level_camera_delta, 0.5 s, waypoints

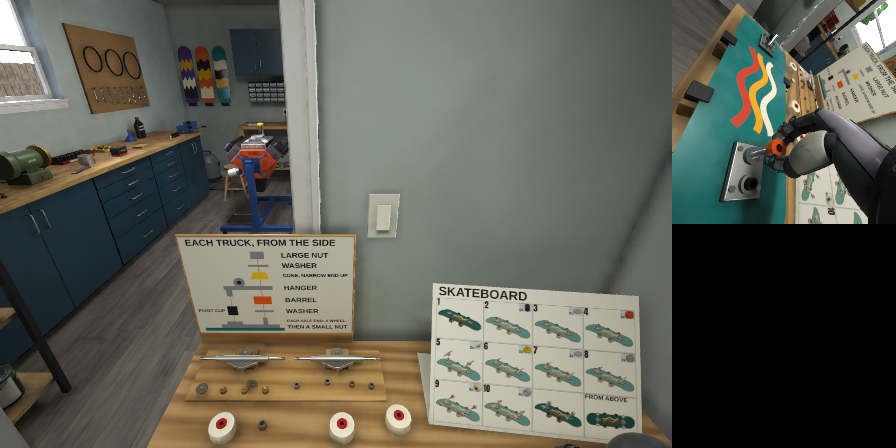R 227 535 208, 0 100 1, -86 -1 51, 18, tips 13 23 104, 20 53 105, 5 54 105, -9 36 47. Base. Head 0 25. Camera 675, 0 43 90, 100 0 0

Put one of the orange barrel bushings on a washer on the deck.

R500507501498500500485t501507498i499496499m500497499r500500500 B500500500
